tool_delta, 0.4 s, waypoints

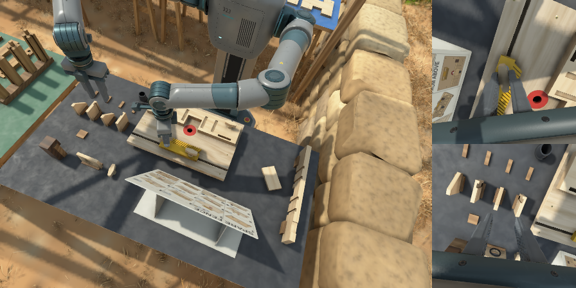R -352 748 583, 0 100 1, 98 0 -17, 42. L -93 827 463, 0 100 0, -14 0 99, 19. Base. Camera 1748, 11 87 48, 99 -13 0

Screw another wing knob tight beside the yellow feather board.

R500500500500500500500 L499499515500500500481 B500500500
